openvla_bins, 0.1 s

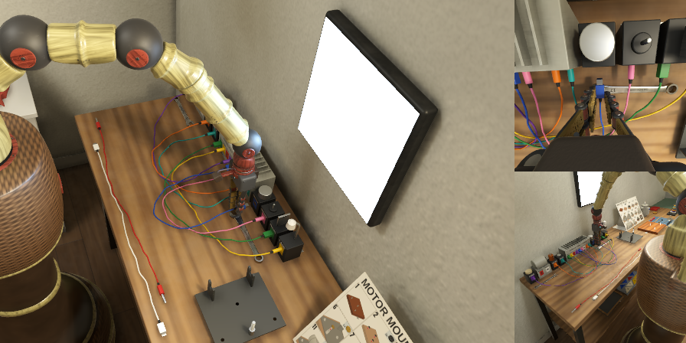R -62 107 1574, -12 67 73, 42 70 -57, 16. Base. Camera 1290, 12 -67 -73

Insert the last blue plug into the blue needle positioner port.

129 128 129 128 127 128 0 128 128 128
